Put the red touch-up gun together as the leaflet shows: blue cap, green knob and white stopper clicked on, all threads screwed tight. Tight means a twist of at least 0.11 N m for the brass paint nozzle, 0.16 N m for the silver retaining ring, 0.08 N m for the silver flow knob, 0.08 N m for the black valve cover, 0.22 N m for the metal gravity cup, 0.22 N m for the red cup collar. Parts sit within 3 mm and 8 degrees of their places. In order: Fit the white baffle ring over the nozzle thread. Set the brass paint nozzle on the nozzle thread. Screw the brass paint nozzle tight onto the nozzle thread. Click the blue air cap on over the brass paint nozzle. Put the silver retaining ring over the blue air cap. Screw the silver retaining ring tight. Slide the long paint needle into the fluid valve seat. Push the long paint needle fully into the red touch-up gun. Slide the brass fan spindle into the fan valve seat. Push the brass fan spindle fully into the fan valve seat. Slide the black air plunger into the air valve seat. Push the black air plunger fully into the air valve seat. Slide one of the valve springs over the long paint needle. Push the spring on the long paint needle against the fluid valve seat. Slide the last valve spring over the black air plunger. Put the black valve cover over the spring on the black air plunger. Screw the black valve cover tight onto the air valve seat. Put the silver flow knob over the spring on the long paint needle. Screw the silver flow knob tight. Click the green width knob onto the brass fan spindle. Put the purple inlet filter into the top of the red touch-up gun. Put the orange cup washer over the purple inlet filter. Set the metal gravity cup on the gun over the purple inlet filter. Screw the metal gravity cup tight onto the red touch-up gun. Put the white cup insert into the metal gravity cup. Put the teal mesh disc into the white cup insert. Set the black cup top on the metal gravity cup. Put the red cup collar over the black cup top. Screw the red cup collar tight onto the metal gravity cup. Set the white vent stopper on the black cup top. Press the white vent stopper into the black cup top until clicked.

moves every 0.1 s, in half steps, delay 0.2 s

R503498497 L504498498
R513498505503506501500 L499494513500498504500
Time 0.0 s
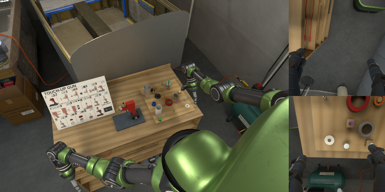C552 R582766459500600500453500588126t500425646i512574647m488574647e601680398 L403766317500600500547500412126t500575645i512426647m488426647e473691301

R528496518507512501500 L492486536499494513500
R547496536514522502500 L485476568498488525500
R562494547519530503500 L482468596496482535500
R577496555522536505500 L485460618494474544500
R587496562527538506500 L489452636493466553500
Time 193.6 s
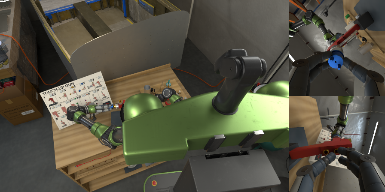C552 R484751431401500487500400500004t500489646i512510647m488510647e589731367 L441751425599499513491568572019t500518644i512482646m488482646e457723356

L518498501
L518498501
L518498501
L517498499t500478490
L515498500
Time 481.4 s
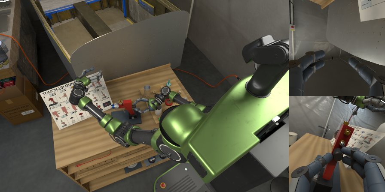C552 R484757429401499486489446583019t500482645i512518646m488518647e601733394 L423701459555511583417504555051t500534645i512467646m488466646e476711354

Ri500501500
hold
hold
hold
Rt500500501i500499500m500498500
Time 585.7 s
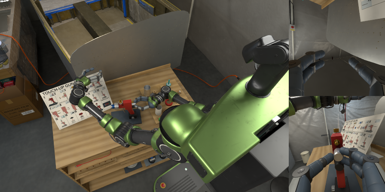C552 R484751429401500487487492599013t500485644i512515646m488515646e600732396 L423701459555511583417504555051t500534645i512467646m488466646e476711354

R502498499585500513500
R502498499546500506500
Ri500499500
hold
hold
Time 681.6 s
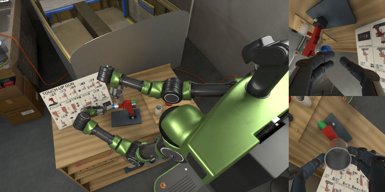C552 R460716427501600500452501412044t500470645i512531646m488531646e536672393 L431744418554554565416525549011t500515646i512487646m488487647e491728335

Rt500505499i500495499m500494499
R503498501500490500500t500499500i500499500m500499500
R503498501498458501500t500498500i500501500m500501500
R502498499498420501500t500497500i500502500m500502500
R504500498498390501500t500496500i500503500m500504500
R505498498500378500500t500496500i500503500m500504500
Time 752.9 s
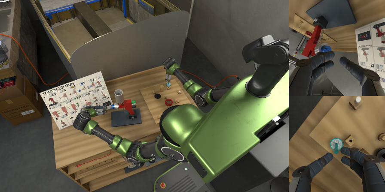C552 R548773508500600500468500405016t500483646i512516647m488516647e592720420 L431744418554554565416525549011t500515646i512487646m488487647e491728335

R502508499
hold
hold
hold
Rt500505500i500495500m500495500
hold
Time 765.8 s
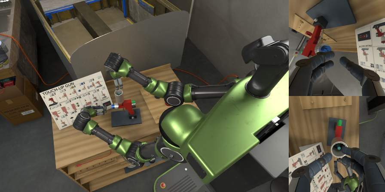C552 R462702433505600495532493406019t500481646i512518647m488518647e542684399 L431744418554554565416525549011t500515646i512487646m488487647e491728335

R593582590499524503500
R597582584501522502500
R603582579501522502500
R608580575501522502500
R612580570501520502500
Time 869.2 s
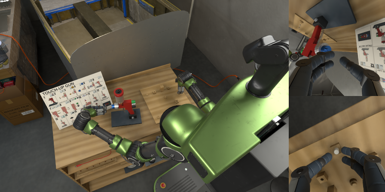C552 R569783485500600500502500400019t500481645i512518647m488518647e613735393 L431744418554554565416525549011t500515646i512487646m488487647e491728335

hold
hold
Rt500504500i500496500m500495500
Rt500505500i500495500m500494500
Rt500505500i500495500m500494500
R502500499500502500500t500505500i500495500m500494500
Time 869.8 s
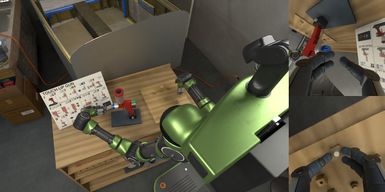C552 R569784485500600500502500400016t500483645i512516647m488516647e613735393 L431744418554554565416525549011t500515646i512487646m488487647e491728335

Rt500505500i500495500m500494500
Rt500505500i500500499m500494500
Rt500501499i500498499m500498499
Rt500504498i500495498m500498498
Rt500507496i500492497m500496497
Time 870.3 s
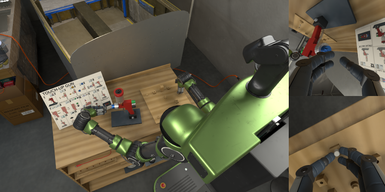C552 R569784485500600500502500400005t500488646i512514647m488507647e613735393 L431744418554554565416525549011t500515646i512487646m488487647e491728335

Ri500491497
hold
hold
R504476498
R501454497500498500500
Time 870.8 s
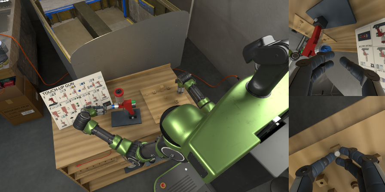C552 R569784485500600500502500400003t500488645i512514647m488503644e613735393 L431744418554554565416525549011t500515646i512487646m488487647e491728335

R491434489496496500500
R474430476488492497500
R445432461478486495500
R419434451471478493500
R396434444468470492500
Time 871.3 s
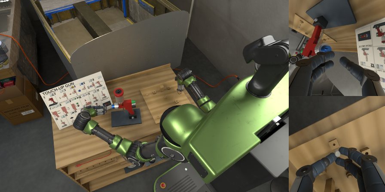C552 R565773482501600494505494400000t500491644i512513647m488503644e610734396 L431744418554554565416525549011t500515646i512487646m488487647e491728335

R383432443470466492500
R376426444474466492500
R373422447480466494500
R375418451485468496500
R376416453490470498500
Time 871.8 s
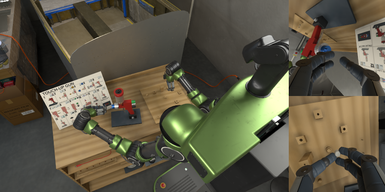C552 R541759470511597476526474407000t500491644i512513647m488503644e595728406 L431744418554554565416525549011t500515646i512487646m488487647e491728335

R378414452496472500500
R379412449498474501500
R380412448501474502500
R382410447502476504500
R385408444505476506500
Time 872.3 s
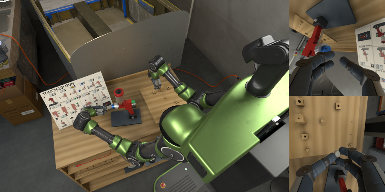C552 R515741460518595476545470416000t500491644i512513647m488503644e576717410 L431744418554554565416525549011t500515646i512487646m488487647e491728335

R389406442508478507500
R392406439509480509500
R393406436509480509500
R395404433509482511500
R397404432512482512500
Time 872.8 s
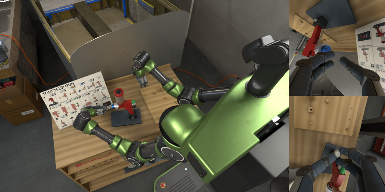C552 R491722448517597483559476423000t500491644i512513647m488503644e560704408 L431744418554554565416525549011t500515646i512487646m488487647e491728335

R402402428514484516500
R404404427514484518500
R409408424513486518500
R417420427513486518500
R433452438512488517500
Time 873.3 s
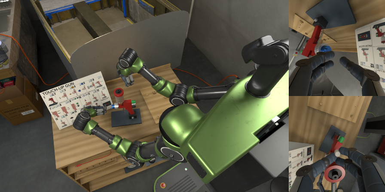C552 R469702434508599494570490429000t500491644i512513647m488503644e546691401 L431744418554554565416525549011t500515646i512487646m488487647e491728335

R451486454508492514500
R473520473506496508500
R488532488
R499528498
hold
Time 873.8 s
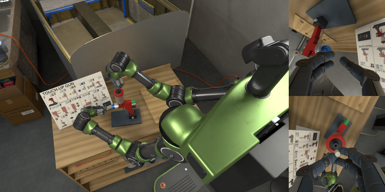C552 R458699425500600500574500433000t500491644i512513647m488503644e543688395 L431744418554554565416525549011t500515646i512487646m488487647e491728335

hold
hold
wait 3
R506498499
hold
hold
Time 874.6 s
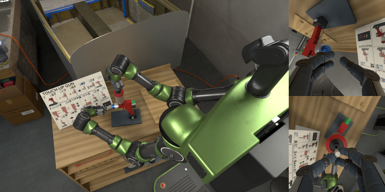C552 R458701425500600500574500433000t500491644i512513647m488503644e544689394 L431744418554554565416525549011t500515646i512487646m488487647e491728335

R505498498
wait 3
R504500500
R503504501498500501500
R503506503
R503508503497500499500
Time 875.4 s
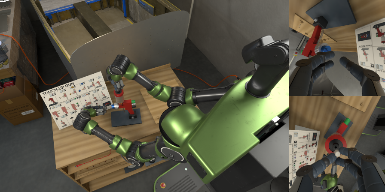C552 R458702425500600500574500433000t500491644i512513647m488503644e544690394 L431744418554554565416525549011t500515646i512487646m488487647e491728335

R503508503497500499500
R502508504
R503508503498500501500
R503506501
R504504500t500504499
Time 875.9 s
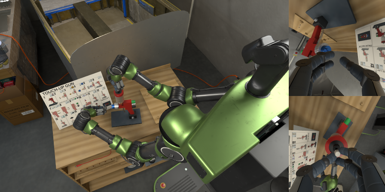C552 R458704426500600498574498433000t500491644i512513647m488503644e544690395 L431744418554554565416525549011t500515646i512487646m488487647e491728335

R504502498
R505502498
hold
R506500499
R508500499
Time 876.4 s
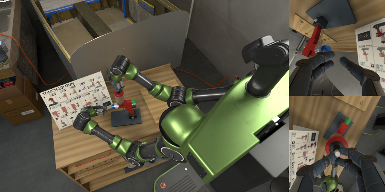C552 R458705426500600498574498433000t500491644i512513647m488503644e545691395 L431744418554554565416525549011t500515646i512487646m488487647e491728335

hold
R508500499
R506500499498500496500
R502500499498500490500
R500502500497500484500t500503499m500500501
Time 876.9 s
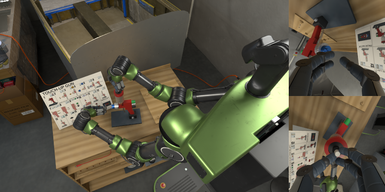C552 R459705426501600498574498433000t500491644i512512647m488503644e545691395 L431744418554554565416525549011t500515646i512487646m488487647e491728335

R497502499498500481500t500501500i500495498m500502501
R497502499498500481500m500503501
R497502499497500484500t500501500
R500502500497500488500i500496499
hold
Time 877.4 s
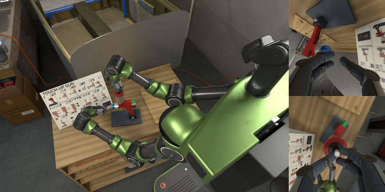C552 R458706426513599496573488433002t500490645i512512647m488505645e541683396 L431744418554554565416525549011t500515646i512487646m488487647e491728335

R504500500t500502499
hold
hold
hold
hold
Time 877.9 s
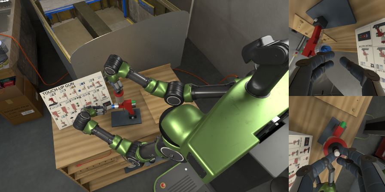C552 R458706426516599495573485433002t500489645i512512647m488506645e540681396 L431744418554554565416525549011t500515646i512487646m488487647e492728335

hold
Ri500497499
Rt500501500i500499500
Rt500499500i500501500m500501500
Rt500497500i500502500m500503500
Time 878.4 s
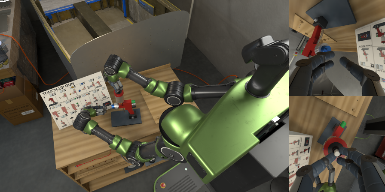C552 R458706426516599495573485433003t500489645i512513647m488506645e540681396 L431744418554554565416525549011t500515646i512487646m488487647e491728335

Rt500496500i500504500m500504500
Rt500495500i500505500m500506500
Rt500496500i500503500m500507501
Rt500497500i500501499m500507501
Rt500498500
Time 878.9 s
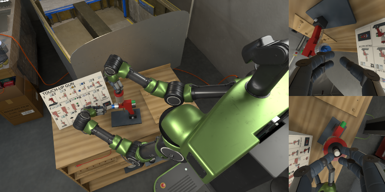C552 R458706426516599495573485433013t500484645i512517647m488512645e540681396 L431744418554554565416525549011t500515646i512487646m488487647e491728335

hold
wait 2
R504496498
R504486498
R504476498
R506470499
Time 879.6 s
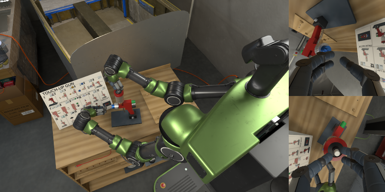C552 R458706426516599495573485433017t500482645i512517646m488516646e540681396 L431744418554554565416525549011t500515646i512487646m488487647e491728335

R508472499502500504500
R515480495504500509500
R523490492505500515500
R528496490506500519500
R530498489506500519500
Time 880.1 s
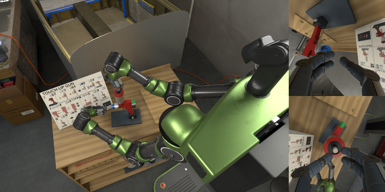C552 R459701425512599496573489433017t500482645i512517646m488516646e541683396 L431744418554554565416525549011t500515646i512487646m488487647e491728335

R528498490506500517500
R523500492503500512500
R515500495501500508500
hold
hold
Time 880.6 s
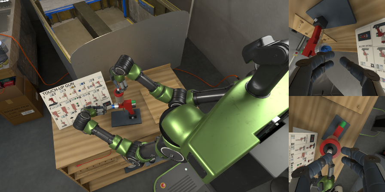C552 R463701424500600500574500433017t500482645i512517646m488516646e546694394 L431744418554554565416525549011t500515646i512487646m488487647e491728335

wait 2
R504500498
R504506498
R504512498
R502516499
R502516499
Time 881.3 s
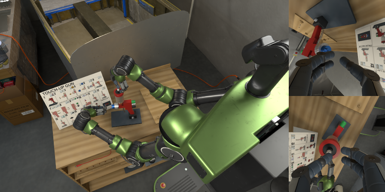C552 R464702424500600500574500433017t500482645i512517646m488516646e547695394 L431744418554554565416525549011t500515646i512487646m488487647e491728335

R504518498
R505522498
R504524500t500497501
R504526500t500497502
R504528500t500496503
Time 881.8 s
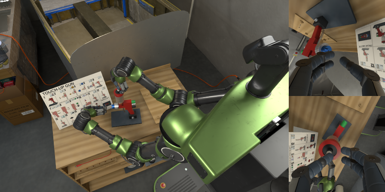C552 R463704424498600501574502433015t500484644i512517646m488516646e547696394 L431744418554554565416525549011t500515646i512487646m488487647e491728335

R505528498
R505530498t500494504
R505532498t500493504
Rt500492504
Rt500492504
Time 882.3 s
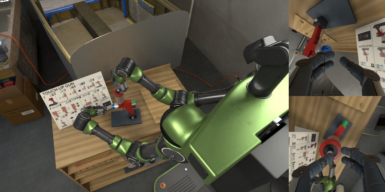C552 R463704424497600501574503433014t500486644i512517646m488516646e548696394 L431744418554554565416525549011t500515646i512487646m488487647e491727335

Rt500491505
Rt500490505
hold
Rt500489505
Rt500488504
R505532498t500488504
R505522498t500487504
R506510499
R504494500t500487504
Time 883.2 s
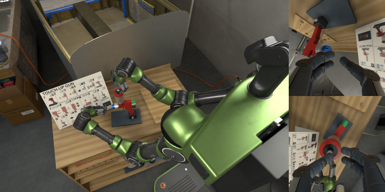C552 R463704424497600502574503433015t500484645i512517646m488516646e548696393 L431744418554554565416525549011t500515646i512487646m488487647e491727335

R503478501t500488504
R503466501
R504460500t500498501
R507468497t500507497
Rt500510496
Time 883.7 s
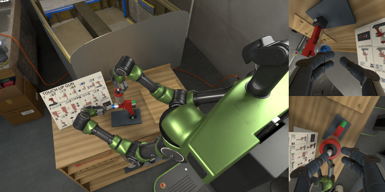C552 R463700424500600500574500433028t500472649i512517646m488516646e546693394 L430745418554554565416525549011t500515646i512487646m488487647e491728335

Rt500508497
hold
hold
hold
R504494500 L499498498
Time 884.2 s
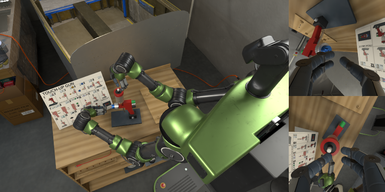C552 R464697424500600500574500433018t500481646i512517646m488516646e545692394 L431744418554554565416525549011t500515646i512487646m488487647e491728335

R504476498 L485494485501494502500
R501454493501498502500 L464490472501486502500
R491438475499490507500 L443488455502480504500
R482434455499484512500 L432486447502476504500
R472440438497478517500 L434486446502478504500
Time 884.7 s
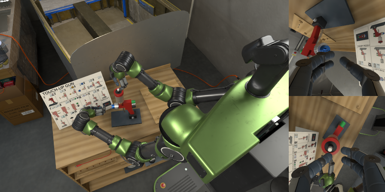C552 R463693423499600500574501433018t500482646i512517646m488516646e543689394 L427744415551554567414524545011t500515646i512487646m488487647e490727334

R468450429495478518500 L444488453502480504500
R471458434493480514500 L466492469
R477464444495484509500
R486476464495490504500 L498496496
hold
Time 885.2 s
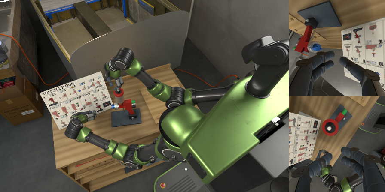C552 R457682411489599496583507444018t500482646i512517646m488516646e540685390 L414742406540554574408522534011t500515646i512487646m488487647e488727331

hold
hold
L504498498
hold
hold
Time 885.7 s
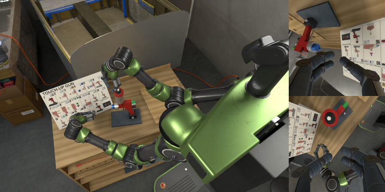C552 R455680408488599494584507447018t500482646i512517646m488516646e540684390 L414741406540555574408522534011t500515646i512487646m488487647e488727331

hold
hold
hold
hold
hold
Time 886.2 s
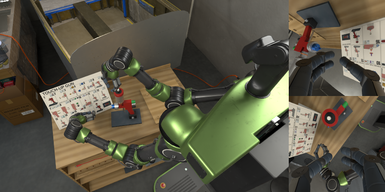C552 R455680408488599494584507447018t500482646i512517646m488516646e540684390 L414741406540555574408522534011t500515646i512487646m488487647e488727331

hold
hold
hold
hold
hold
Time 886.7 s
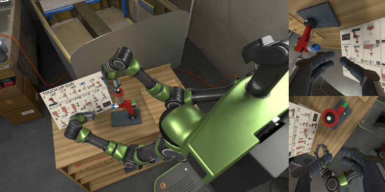C552 R455680408488599494584507447018t500482646i512517646m488516646e540684390 L414741406540555574408522534011t500515646i512487646m488487647e488727331

done
